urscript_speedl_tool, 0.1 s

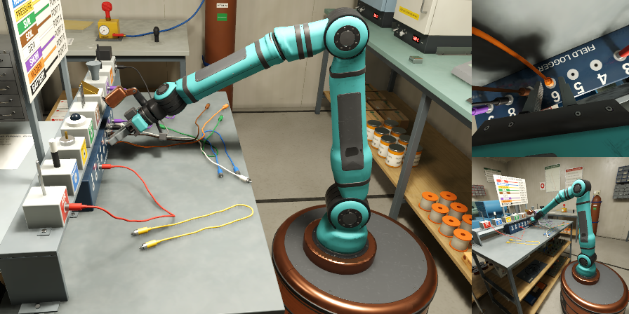R -361 657 1203, -80 56 -20, 12 -18 -98, 31. Base. Camera 1521, 2 51 86, 100 -4 0

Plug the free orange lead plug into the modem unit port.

speedl(in_tool([0.006, 0.000, -0.048, 0.00, 0.00, 0.00]), a=5)
rq_move(182)
set_base([0.000, 0.000, 0.00])
